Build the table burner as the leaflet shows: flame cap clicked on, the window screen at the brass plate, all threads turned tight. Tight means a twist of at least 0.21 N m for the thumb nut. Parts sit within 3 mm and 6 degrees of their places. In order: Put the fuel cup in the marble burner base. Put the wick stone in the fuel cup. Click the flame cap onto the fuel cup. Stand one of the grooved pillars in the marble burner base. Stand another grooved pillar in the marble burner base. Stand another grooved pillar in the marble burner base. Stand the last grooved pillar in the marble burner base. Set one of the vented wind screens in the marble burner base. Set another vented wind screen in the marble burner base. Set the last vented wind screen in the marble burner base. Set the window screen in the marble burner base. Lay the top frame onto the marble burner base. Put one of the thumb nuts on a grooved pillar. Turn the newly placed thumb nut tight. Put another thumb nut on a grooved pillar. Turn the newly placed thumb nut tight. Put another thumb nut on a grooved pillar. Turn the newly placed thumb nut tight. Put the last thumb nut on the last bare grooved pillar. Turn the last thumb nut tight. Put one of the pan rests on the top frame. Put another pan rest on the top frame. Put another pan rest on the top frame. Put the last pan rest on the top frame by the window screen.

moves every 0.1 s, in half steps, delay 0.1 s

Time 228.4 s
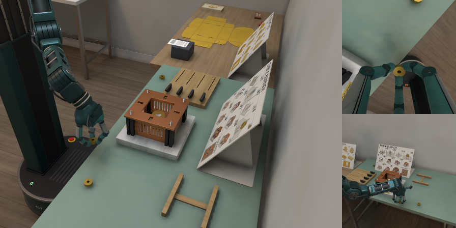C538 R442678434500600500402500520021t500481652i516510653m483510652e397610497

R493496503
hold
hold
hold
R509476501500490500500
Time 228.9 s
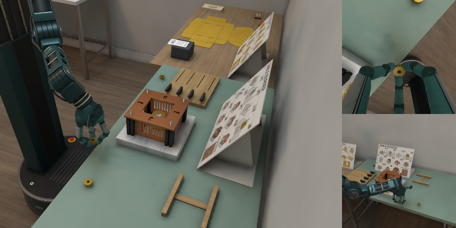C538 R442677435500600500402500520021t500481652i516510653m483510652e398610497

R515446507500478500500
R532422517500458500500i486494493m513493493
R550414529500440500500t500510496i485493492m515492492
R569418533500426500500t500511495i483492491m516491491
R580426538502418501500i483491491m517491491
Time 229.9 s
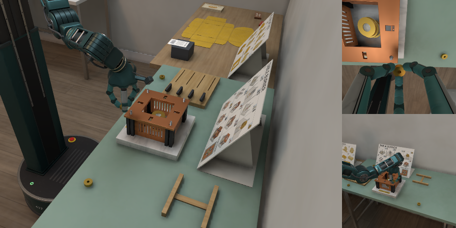C538 R470647448500600499429499430021t500481652i516509652m483510652e418594489

R513524506t500508496i487494493m513493493
R500520500t500507497i487495494m512494494
R498506499501500498500i488495494
Ri487495494
Ri487495494m512493494
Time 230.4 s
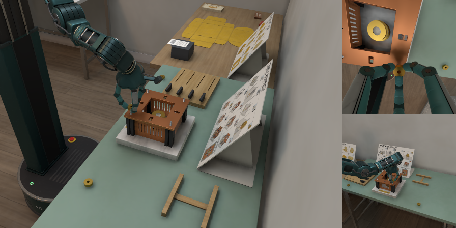C538 R475651451500600499436499423021t500481652i516509652m483510652e421590488

Ri487495494
R499502502i487495494
R496504502499500502500i487495494
R496506502i487495494
R499508502i487495494
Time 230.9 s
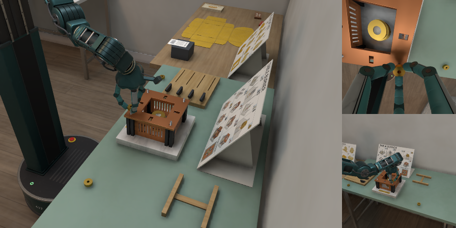C538 R475651451500600500436500423021t500481652i516509652m483510652e421591488

R500510500i487495494
R500510500i487495494
R500510500i487495494
R500510500i487495494
R500506500i487495494
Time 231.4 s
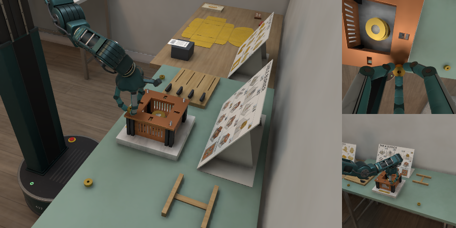C538 R474654451499600499436499423021t500481652i516509652m483510652e421591488

Ri487495494
Ri487495494
Ri487495494
R500502500500502500500i487495494
R499500502500516500500t500509496i485494493m514492493
R499500502500530500500t500508496i486495493m513493493
R499500502500536500500t500507497i487495494m512493494
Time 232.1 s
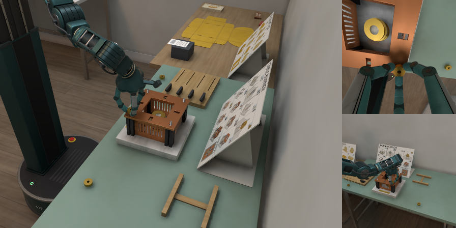C538 R474654451499600499433499426021t500481652i516509652m483510652e420592489

R499500502500538500500t500506497i489496495m510495495
R499500502500538500500t500502500i496499499m503498499
R499500502500536500500t500499500i501500500m499500500
R499500502500522500500t500499500m499501500
Rt500498500i501501500m498501500
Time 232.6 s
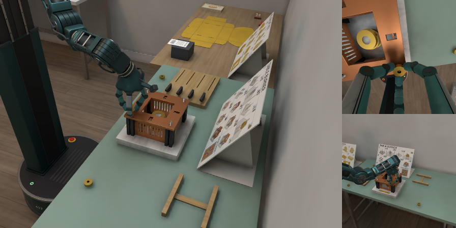C538 R474654451499600500412499453023t500480652i518510653m483510653e417598494

Rt500498500i501501500m498501500
R497500501t500494500i505503499m495503500
R496500500t500493500i508505499m493504500
R494500499t500494500i507504499
R492500497i503502500
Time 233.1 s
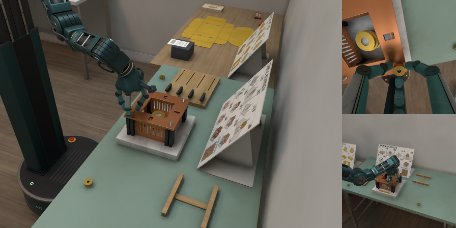C538 R474654451499600500410499456034t500474652i522513652m478513652e416599494

R492500497
R494500499501500498500
R493498500
R493498500
R494500499
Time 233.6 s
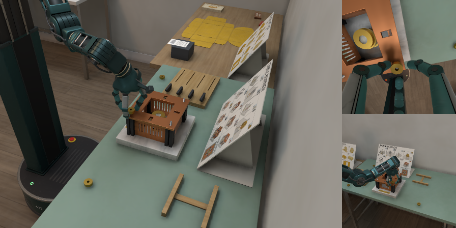C538 R472654451500600500410500456042t500471652i526515652m474515653e415600494

R494500499
R494500494
R495500474
R495500452
R483500447t500505499
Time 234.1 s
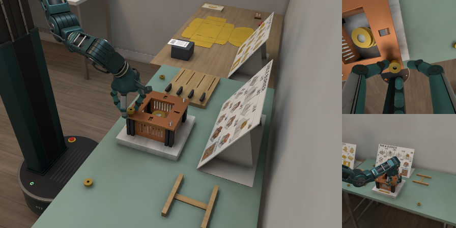C538 R471654449500600500411500455045t500467653i525515652m474515653e415599493

R472502462500498500500t500508498
R465502495t500509498
R468498525t500503499
R482498548t500499500
R499500558499498502500t500497501
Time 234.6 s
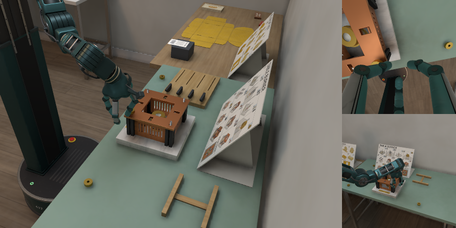C538 R464654444500600500411500455040t500474652i526515652m474515653e412599490

R518504554t500494502
R531504533t500493503
R534500502500498500500t500497501
R529500476t500499500
R517500454501498498500t500501499
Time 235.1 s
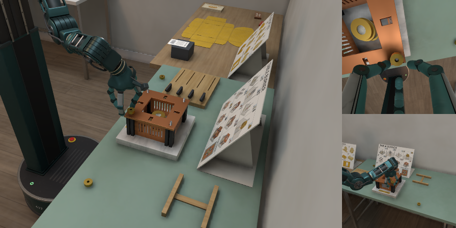C538 R468654453499600500412499453043t500470653i525515652m474515653e412604497

R503498443
R485498448500498500500t500505499
R471500463t500508498
R466500493t500508498
R467500522t500505499
